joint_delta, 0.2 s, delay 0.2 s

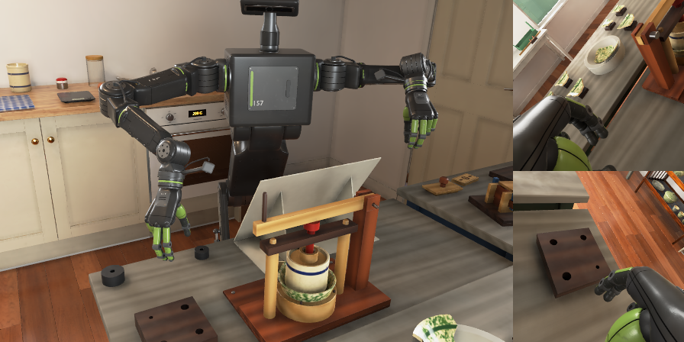R joints 80 58 -97 93 -123 60 -98, 549 -326 904, -6 22 -97, 84 -52 -16, 80, tips 15 -1 124, 24 94 125, 6 94 125, -10 40 66, -21 39 59. L joints 90 87 -74 126 80 -71 34, 410 335 1100, 0 -1 -100, -99 13 0, 32, tips 15 -24 124, 24 -70 125, 7 -71 125, -10 -40 66, -21 -39 59. Torso joints 464. Base. Camera 1516 -327 1483, -91 18 -37, 18 98 3

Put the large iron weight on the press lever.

R450634470510451342325499t500499500i500501500m500500500r500500500l500500500 L500499500499499500500501t500500500i500499500r500500499l500500500 B500500500
